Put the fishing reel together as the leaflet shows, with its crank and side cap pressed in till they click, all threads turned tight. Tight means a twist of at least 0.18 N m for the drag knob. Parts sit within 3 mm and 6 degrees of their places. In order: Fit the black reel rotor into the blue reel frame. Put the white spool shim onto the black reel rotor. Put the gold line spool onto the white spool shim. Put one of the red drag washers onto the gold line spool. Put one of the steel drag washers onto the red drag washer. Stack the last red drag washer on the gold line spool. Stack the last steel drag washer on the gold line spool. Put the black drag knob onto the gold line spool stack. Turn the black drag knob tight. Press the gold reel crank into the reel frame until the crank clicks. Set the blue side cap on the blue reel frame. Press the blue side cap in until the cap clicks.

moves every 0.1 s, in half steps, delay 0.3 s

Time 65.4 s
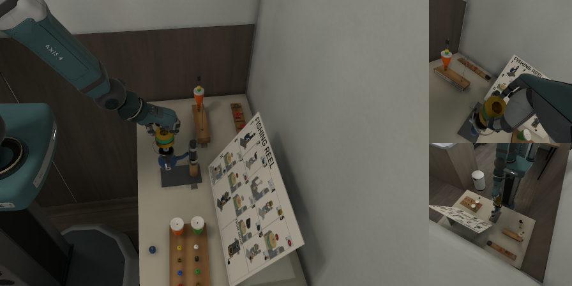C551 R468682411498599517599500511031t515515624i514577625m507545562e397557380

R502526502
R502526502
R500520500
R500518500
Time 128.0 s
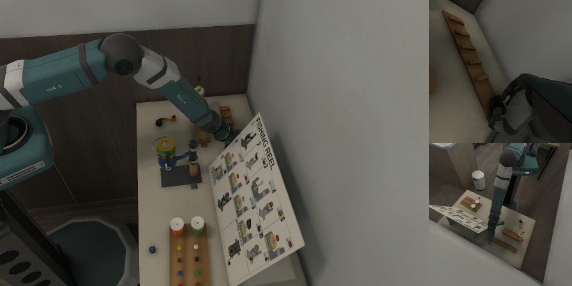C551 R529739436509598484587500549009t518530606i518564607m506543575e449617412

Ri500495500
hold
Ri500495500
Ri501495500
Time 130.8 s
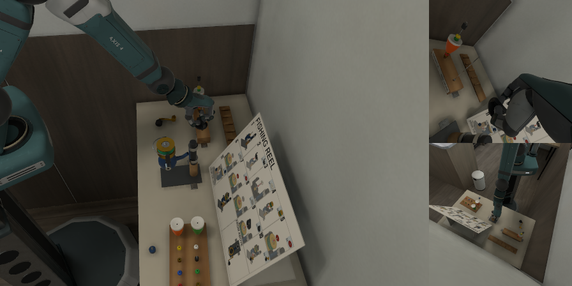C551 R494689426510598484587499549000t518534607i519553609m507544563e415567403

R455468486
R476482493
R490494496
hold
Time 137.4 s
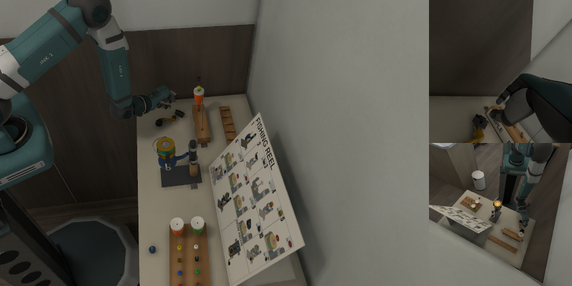C551 R466722483540584537562446556007t515531624i516562625m506544575e427604443

R504512502500500498500
R508524506502500496500
R508530506504500496500
R508530506
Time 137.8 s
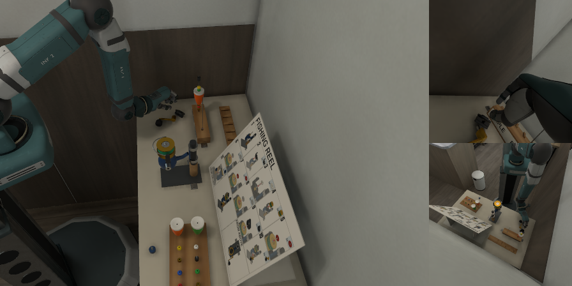C551 R466723483540584537562445556008t515530624i515563625m506544575e428606443

R506524506502500498500
R506516506
R506512506
R506512506
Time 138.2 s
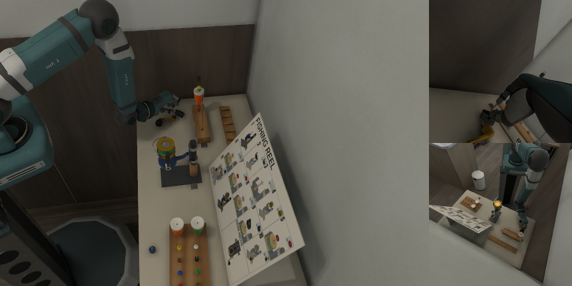C551 R468730485542582538561443555008t515530624i515563625m506544575e430614445

R506512504
R506512504
R506510504
R504510506
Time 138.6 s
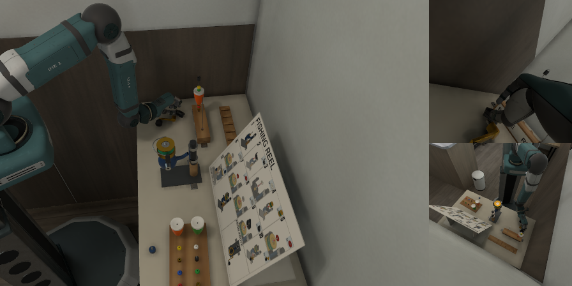C551 R469733486543582539561443555008t515530624i515563625m506544575e430617446

R502506504
hold
hold
Rt500504500i500496500
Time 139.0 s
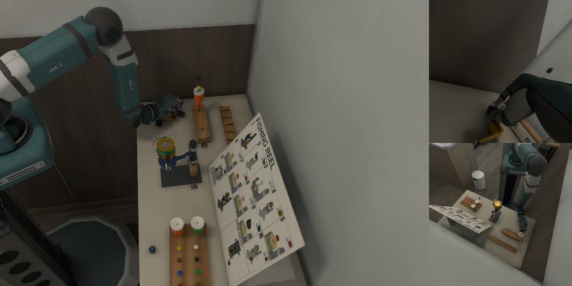C551 R471735487543582539561442555008t515530624i515563625m506544575e431620446

hold
Rt500504500i501495500
Rt500504500i501495500
Rt500504500i501495500
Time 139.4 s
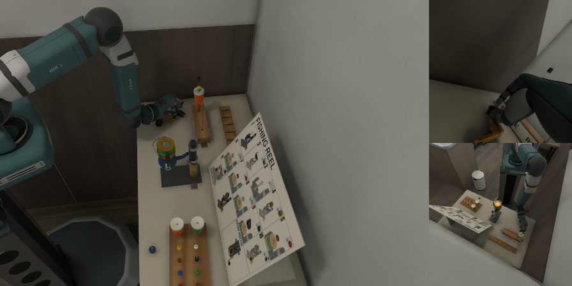C551 R471735487543582539561443555006t515532624i515561625m506544575e431620446

Rt500504500i500495500
Rt500500499i500498500
Rt501504498i501495498m500500499
Rt501508497i502492496m500500497
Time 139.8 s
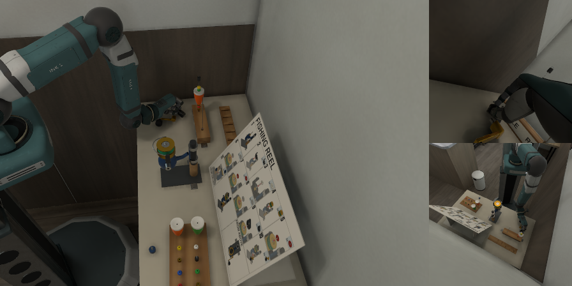C551 R471735487543582539561443555000t515536624i516556626m506544574e431620446

Ri501493497
Rt500506499i500496499m500500497
Ri500496499m500500497
Ri501495498m500500497
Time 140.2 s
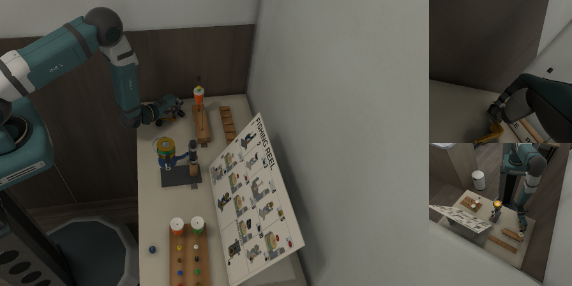C551 R471735487543582539561443555000t515537624i517554625m506544573e431620446

Ri501494498m500500497
hold
Rt501506498m500500497
hold
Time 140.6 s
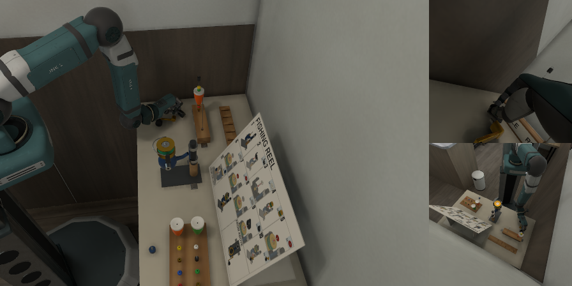C551 R471735487543582539561443555000t515538624i516554625m506544569e431620446

Ri501494498m500500497
R502494500498500502500
R502482500494500506500
R500472500492500508500
R500466500492500508500
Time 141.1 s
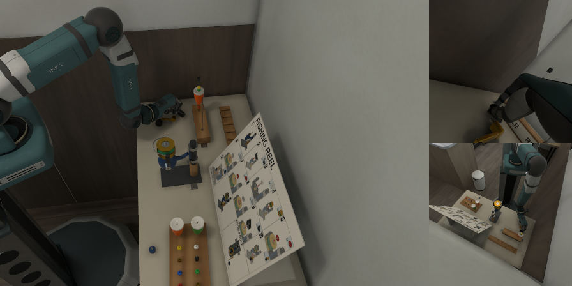C551 R471735487543582539561443555000t515538624i516554625m506544566e431620446

R502468502492500510500
R502470502492500510500
R502478500492500506500
R502488500
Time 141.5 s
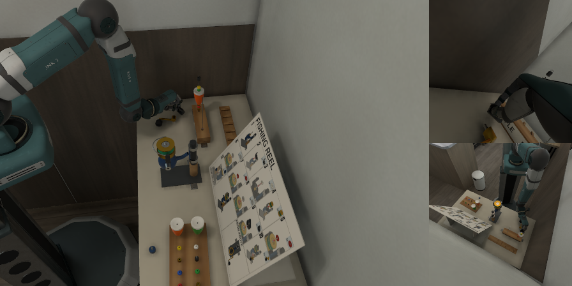C551 R471730487538586534564449558000t515538624i516554625m506544564e429611445

hold
hold
R498490498498500502500
R498478494496502506500
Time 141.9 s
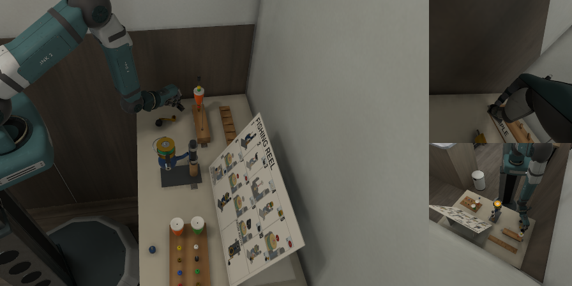C551 R471725487534589530566454560000t515538624i516554625m506544564e427604443

R497476482489502514500
R497480472479504523500
R496486462473506531500t502507498i501493498m500501499
R496492454468508537500t502508497i501492497
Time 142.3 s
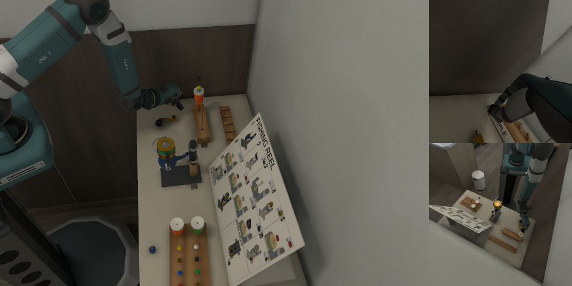C551 R471724487533590529567456560000t515538624i516554625m506544564e426601442

R496496448466508541500t502510497i502490496
R494498448466508543500t501511496i502489495m500500499
R496502448466508543500t501513495i502488495
R496506448466508543500t502515495i502487495
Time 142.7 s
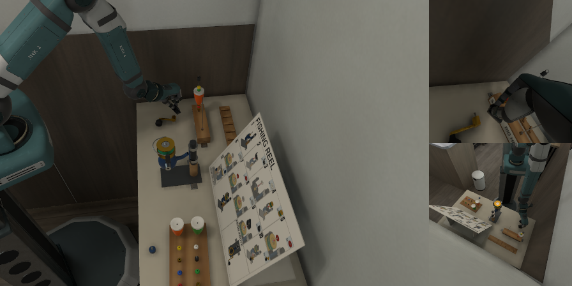C551 R469721480515598513575480563000t515538624i516554625m506545564e423589435

R496512446468508545500
R496518448468508545500t502514495
R496526452472508541500i503486494
R496534458477508535500
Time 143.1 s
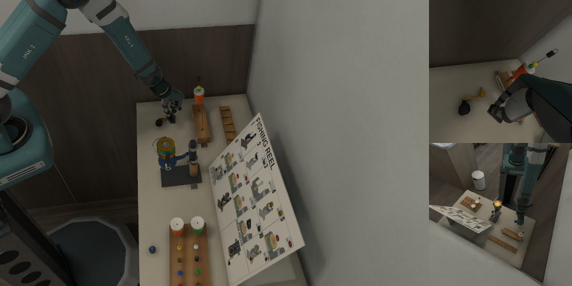C551 R466721466480597485578525557000t515538624i516554625m507545563e423585430

R497542468483506527500t501509497i501490496
R497546480489504516500t501505498i499495498
R500540492
R500528498
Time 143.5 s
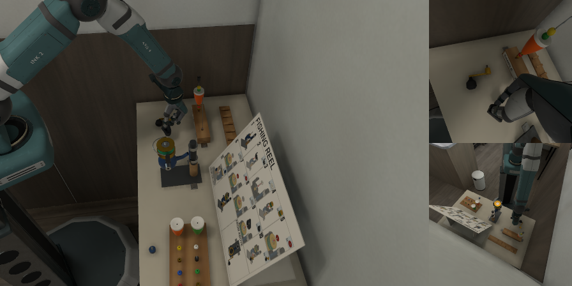C551 R464726455451581469569558543000t515539624i518554625m507545563e430593429

R500514500
hold
hold
hold
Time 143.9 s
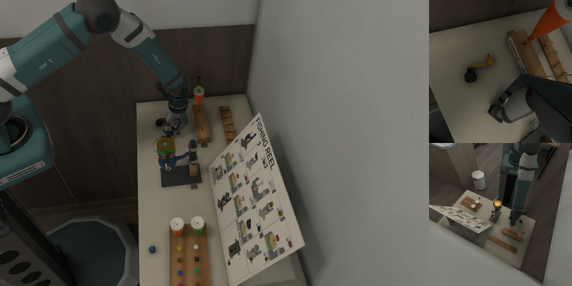C551 R464734452444575466564566539000t515538624i516554625m507545563e435602430

R502500502500500500500t501503499i501497499
R504500504t500501500i500499500
R504500506t500498500i500502500
R504498506t500496500i499504500
R506496508500498500500t500489500i499512500m500500502
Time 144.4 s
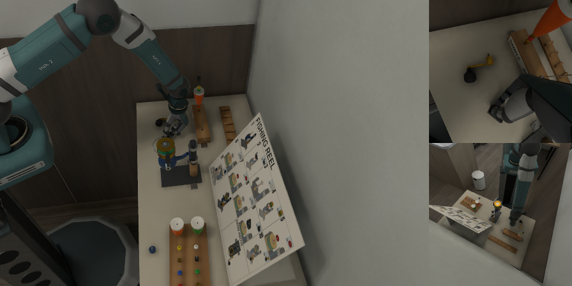C551 R464735452444576466565565539000t515538624i516554625m507545563e435602431

R510496510i499512500m500500504
R512494511t500493500i499508500m500499504
R512492511m500499507
R512484511m500500504
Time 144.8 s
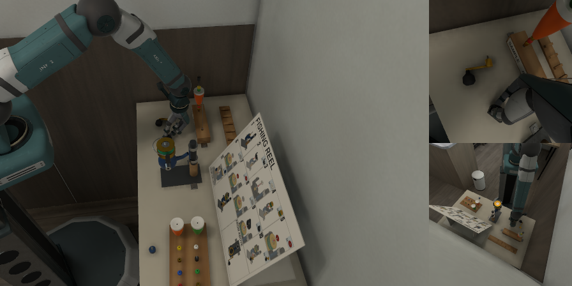C551 R465734454444576466564565540004t515533624i516559625m507545563e435603431

R510476510500498500500m500501504
R506468506504496496500t500500501m500500502
R502466500507496488500m500500502
R496476492515492477500m500500502
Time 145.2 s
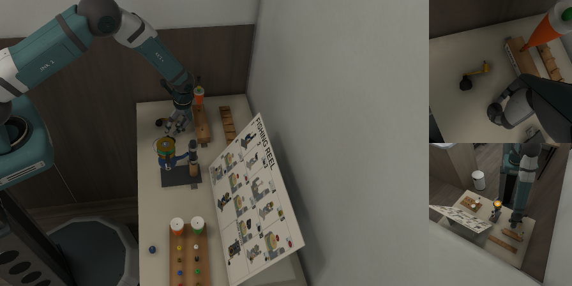C551 R468732456444576466564566540014t515526624i515567625m507544570e435603432

R491488482521486465500
R485500477524484455500
R481508473526484449500m499499501
R481514471524484449500
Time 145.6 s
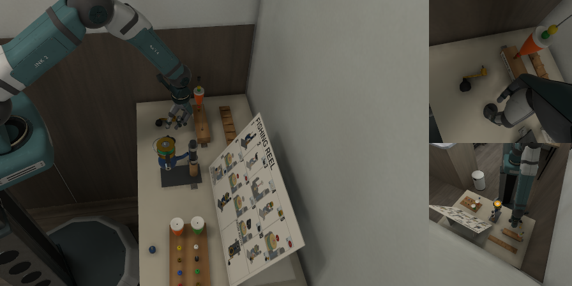C551 R469726457453583468568556546015t515526625i515567625m507544572e432595429

R483514475520486453500
R487512481514490463500
R491508486509494476500
R496504494503496488500
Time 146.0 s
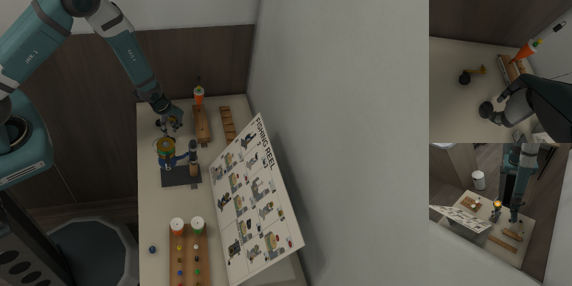C551 R466728451490598481576520562014t515526625i515567625m506543574e428587426

hold
hold
hold
Rt500499500i500502501
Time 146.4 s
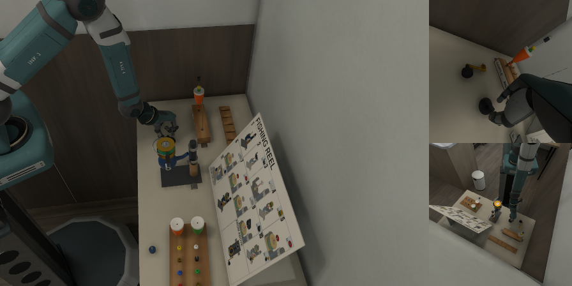C551 R465730449510599488574500567014t515526625i515567625m506543574e430590426

Rt500491501i499511502
Rt500477501i499525501
Rt500468499i500532498
Rt500471497i501526496
Ri501514497
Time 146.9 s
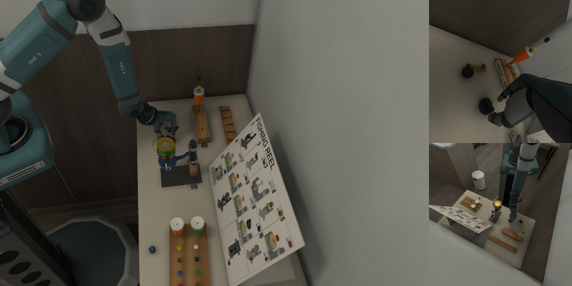C551 R465730449510599488574501567022t515522625i515574627m506543574e430590426

hold
hold
hold
hold
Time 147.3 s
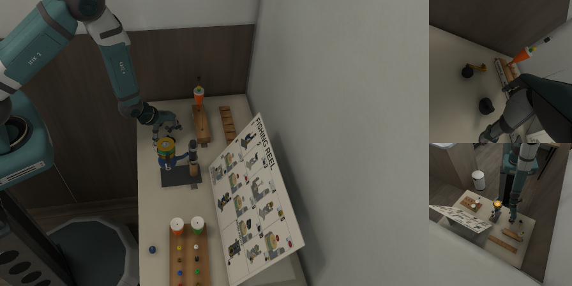C551 R465730449510599488574501567068t515491624i515604624m506543574e430590426

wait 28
R502502500502504500500t500515502i500491502
R502506502504506502500t500516499i500489501
R502506502504506502500t500515496i500487500
R502506502504508504500t500510490i500489493
R502506502504508504500t501511484i500487485
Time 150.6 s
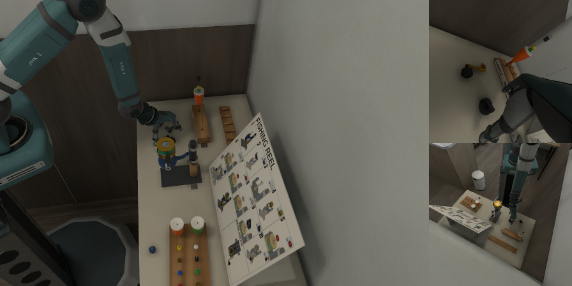C551 R465730449510599489575500567067t515491624i515603625m506543574e430590426

R502506502504506502500t501511487i501488484
R500506502504506502500t501513492i501490490
R500506502504508504500t501510497i501490496
R502506500504508504500t501505499i501491499
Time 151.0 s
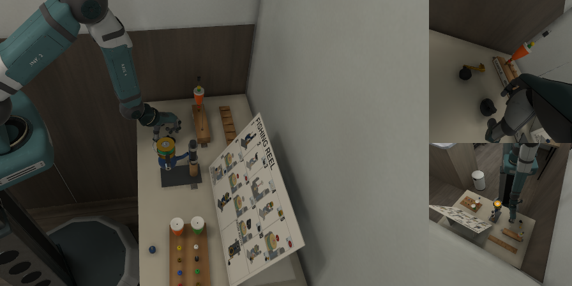C551 R465732449507599492578500562034t516513612i515581615m506543574e431592427

R502508500504508502500
R500508502504506502500
R500508502504506504500
R502510502504508504500
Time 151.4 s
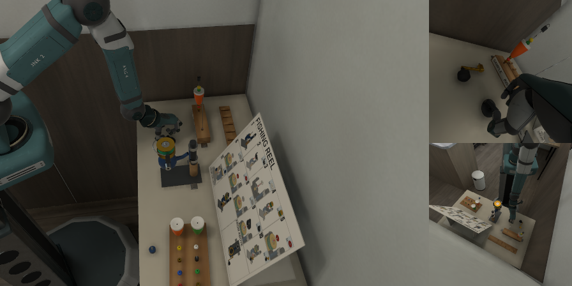C551 R465733450504600495582500558018t517523607i517569608m506543574e432593427

R502512502504508502500t500501499i501497499
R502514500504506502500t500502500i500499500
R500514500i500498499
R500516500i499501500
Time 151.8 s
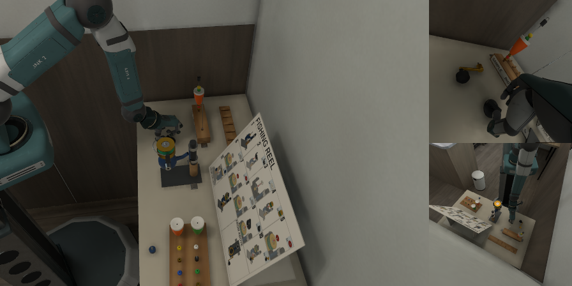C551 R466735450501600498585500553017t517523606i517568608m506543574e433595427

R500516500i500501500
R500516500
R500514500
R500508500
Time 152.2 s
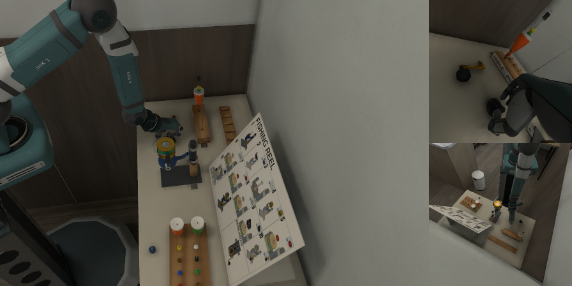C551 R466739450501600499586500551015t517525606i517567607m506543574e434598428

hold
hold
Rt500505500i500496500
hold
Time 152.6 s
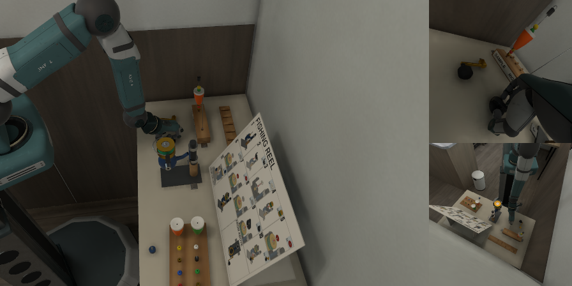C551 R466741451501600499586500551015t517525606i517568607m506543574e436601429

Ri500495500
Rt501502500i501495500
Rt501502500i501495500
Ri500495500
Rt500503500i500495500
